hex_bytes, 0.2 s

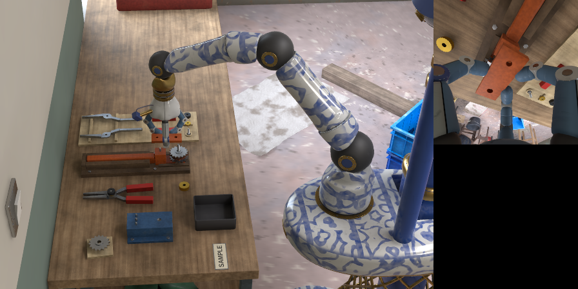R -133 1282 1633, 1 100 0, -7 0 100, 34, tips 0 -32 133, 17 12 130, -18 12 131. Base. Camera 1375, 1 62 78, 100 -1 0

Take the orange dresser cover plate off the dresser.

8FF802830800800800DC48008008008167E47FF7F1804801800800800
